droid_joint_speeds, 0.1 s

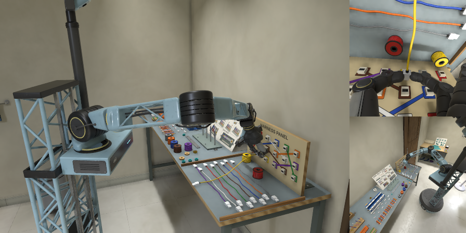R joints 23 77 74 94 -93 53 -43, 834 304 112, 34 24 -91, -47 88 6, 11, tips 0 -20 157, 30 126 156, 0 14 160, -30 126 155. Torso joints 566. Base. Camera 555 -997 719, -12 95 -29, 99 11 -4

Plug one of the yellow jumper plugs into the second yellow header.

[-0.07, 0.12, -0.07, -0.10, -0.10, -0.05, 0.01, 1.00, 0.000, 0.000, 0.000, 0.000, 0.000, 0.000, 0.000, 0.000, 0.000, 0.000, 0.000, 0.000, 0.002, 0.000, 0.000, 0.00]
